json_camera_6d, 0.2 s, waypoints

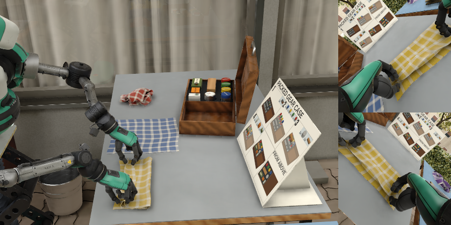R -154 283 1348, 7 88 47, 96 -18 20, 14, tips 16 35 123, 23 63 125, 6 64 124, -10 40 63, -21 39 57. L -150 179 1545, 4 89 46, -99 -2 13, 13, tips 16 -36 123, 24 -64 124, 6 -63 124, -10 -40 63, -21 -39 57. Base. Camera 1702, -3 -89 -46
{"right": {"position": [-0.154, 0.283, 1.348], "rotation": [-0.259, -0.440, 0.860, 0.964, -0.179, 0.199], "gripper": 0.014, "thumb": [0.016, 0.035, 0.123], "index": [0.023, 0.063, 0.125], "middle": [0.006, 0.064, 0.124], "ring": [-0.010, 0.040, 0.063], "little": [-0.021, 0.039, 0.057]}, "left": {"position": [-0.150, 0.179, 1.545], "rotation": [-0.130, 0.457, -0.880, -0.991, -0.023, 0.134], "gripper": 0.013, "thumb": [0.016, -0.036, 0.123], "index": [0.024, -0.064, 0.124], "middle": [0.006, -0.063, 0.124], "ring": [-0.010, -0.040, 0.063], "little": [-0.021, -0.039, 0.057]}, "base": [0.000, 0.000, 0.000]}

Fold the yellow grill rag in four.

{"right": {"position": [-0.157, 0.283, 1.348], "rotation": [-0.259, -0.440, 0.860, 0.964, -0.178, 0.199], "gripper": 0.010, "thumb": [0.015, 0.037, 0.123], "index": [0.023, 0.061, 0.124], "middle": [0.006, 0.062, 0.124], "ring": [-0.010, 0.040, 0.061], "little": [-0.020, 0.039, 0.055]}, "left": {"position": [-0.153, 0.181, 1.546], "rotation": [-0.129, 0.458, -0.880, -0.991, -0.024, 0.133], "gripper": 0.010, "thumb": [0.016, -0.038, 0.123], "index": [0.024, -0.062, 0.124], "middle": [0.006, -0.062, 0.124], "ring": [-0.010, -0.040, 0.061], "little": [-0.020, -0.039, 0.054]}, "base": [0.000, 0.000, 0.000]}
